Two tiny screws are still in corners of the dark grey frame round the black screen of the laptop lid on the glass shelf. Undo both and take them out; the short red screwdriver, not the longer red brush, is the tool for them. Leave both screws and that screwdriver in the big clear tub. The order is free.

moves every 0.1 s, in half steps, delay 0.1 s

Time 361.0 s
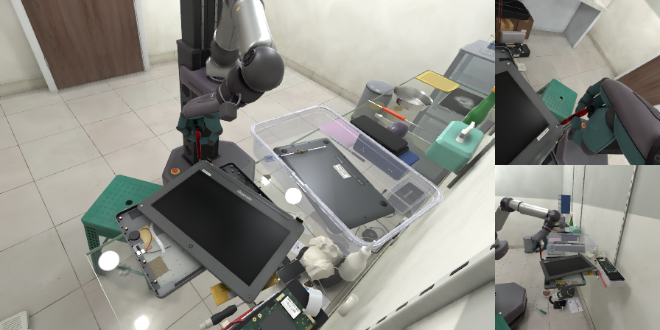C545 R484601369496600502403496522001t518534606i519555608m507545563r489544556l478542551e501540452

R500500500500454500500
R498500501500454500500
R498500501500454500500
R498500501498454501500
R500500500498454501500
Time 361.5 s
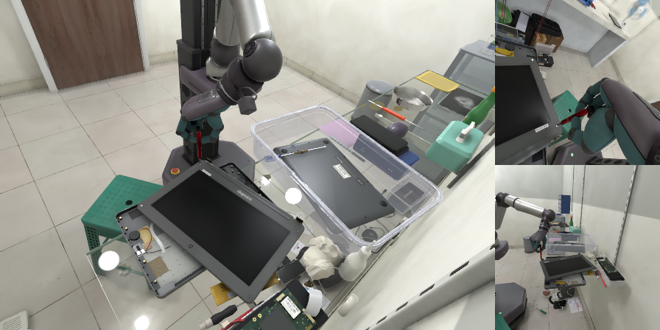C545 R484601369496600501401496490001t518534606i519555608m507545563r489544556l478542551e499533460

R500498500500454500500
R500498500500454500500
R500500500500454500500
R498500501500454500500
R498500501500454500500
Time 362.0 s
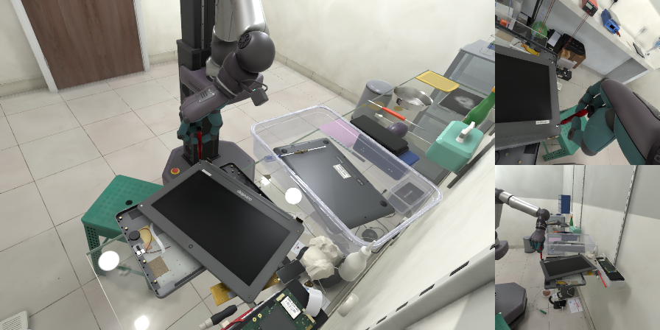C545 R484601369496600500409496459001t518534606i519555608m507545563r489544556l478542551e496528467

R498500501500454500500
R500500500499454498500e473482531
R500498500499456498500
R498498501500456500500
R498498501498454501500
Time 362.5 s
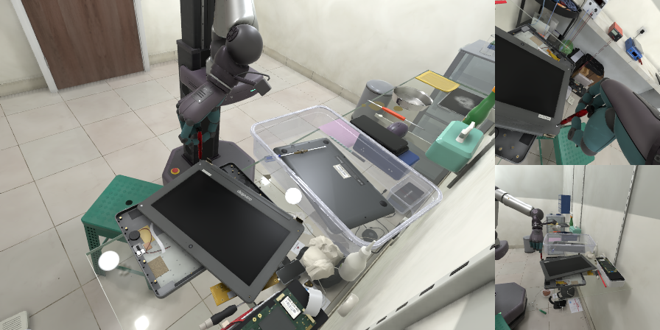C545 R484601368496600498426496432001t518534606i519555608m507545563r489544556l478542551e492524474

R501500502498454501500
R500500500497454500500t501505498i501495498
R500498500500454500500
R498500501500454500500
R500500500500454500500
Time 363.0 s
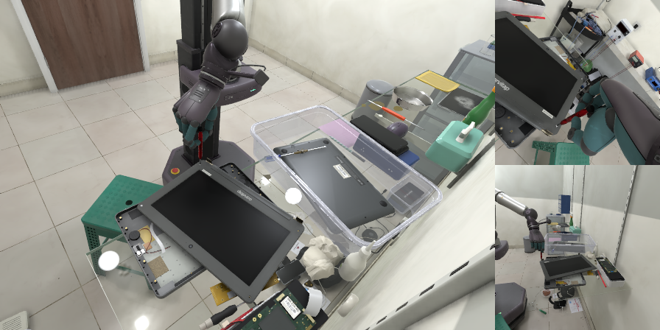C545 R484601368497600497451496413001t518534606i519555608m507545563r489544556l478542551e487522478

R501500502500456500500
R500500500500456500500
R498500501500454500500
R498500501499454498500
R498500501499454498500
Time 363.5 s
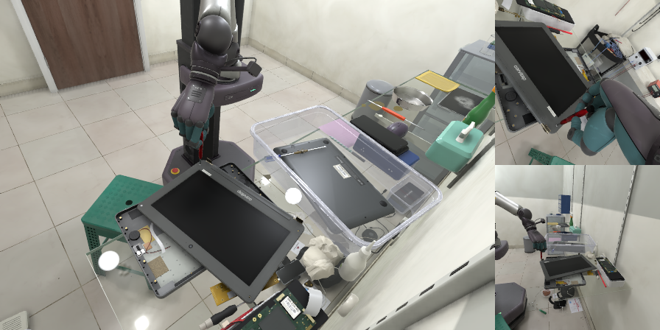C545 R484601368497600497481496402001t518534606i519555608m507545563r489544556l478542551e481521481

R501500502500454500500
R501500502500454500500e439514497
R501500502500454500500
R500500500500454500500
R500500500500454500500
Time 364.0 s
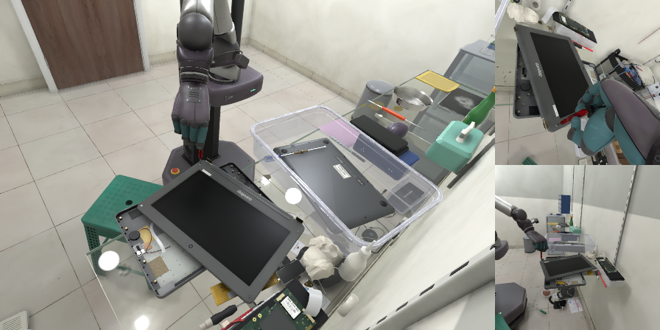C545 R485601368499600496513496401001t518534606i519555608m507545563r489544556l478542551e470523480

R500500500500454500500
R500500503500454500500
R500500503500454500500
R500500503499454498500
R501500502499454498500
